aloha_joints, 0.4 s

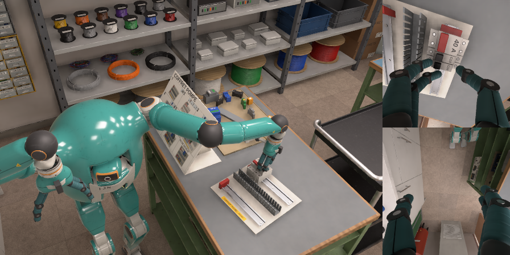R joints 140 78 -73 99 128 -116 -28, 378 -225 385, 0 0 -100, 0 100 0, 126, tips 0 -75 146, 12 74 147, -12 74 147. L joints 122 33 117 83 71 80 20, 420 581 95, -1 -2 -100, -25 97 -2, 36, tips 0 27 145, 12 -34 148, -12 -16 144. Torso joints 439. Base. Camera 1054 -276 1215, -60 43 -67, 56 83 2
[2.137, 0.575, 2.050, 1.446, 1.235, 1.388, 0.344, 0.28, 0.000, 0.027, 0.145, 0.012, -0.034, 0.148, -0.012, -0.016, 0.144, 2.446, 1.356, -1.280, 1.722, 2.241, -2.021, -0.488, 1.00, 0.000, -0.075, 0.146, 0.012, 0.074, 0.147, -0.012, 0.074, 0.147, 0.439, 0.000, 0.000, 0.000]

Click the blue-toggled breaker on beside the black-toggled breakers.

[2.184, 0.713, 1.968, 1.532, 1.182, 1.376, 0.047, 0.45, 0.000, 0.037, 0.145, 0.012, -0.036, 0.147, -0.012, -0.036, 0.147, 2.446, 1.355, -1.280, 1.721, 2.241, -2.021, -0.488, 1.00, 0.000, -0.075, 0.146, 0.012, 0.074, 0.147, -0.012, 0.074, 0.147, 0.439, 0.000, 0.000, 0.000]
